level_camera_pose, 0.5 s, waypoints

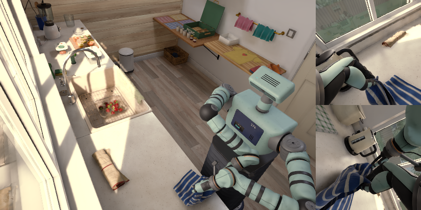R 354 976 539, -37 92 17, -80 -21 -56, 1, tips 13 29 105, 17 42 105, 4 43 106. L 237 975 485, -13 92 36, 89 -5 45, 0, tips 12 -29 105, 17 -39 104, 4 -39 104. Base. Camera 2063, 4 67 74, 100 -6 0
R589744385463592517420479444001t500500500i500500500m500500500 L559744371487592536589495545000t500500500i500500500m500500500 B500500500

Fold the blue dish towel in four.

R588744385464592517420479444000t502524490i499485493m500492496 Lt504478491i499513494m500505497
